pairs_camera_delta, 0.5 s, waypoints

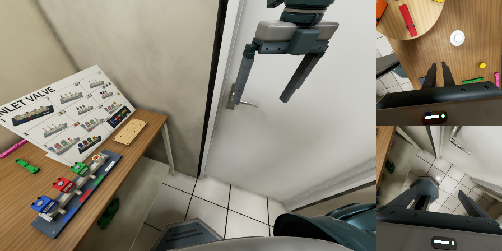R 204 -78 351, 0 70 72, 100 -4 4, 128. L -617 245 206, 0 70 72, -88 -34 33, 19. Base. Camera 513, 0 -70 -72

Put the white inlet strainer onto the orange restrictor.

R: position x=+0 y=+0 z=+0 | L: position x=+0 y=+0 z=+0 | base forward=-21 left=-12 turn_left=+6.8
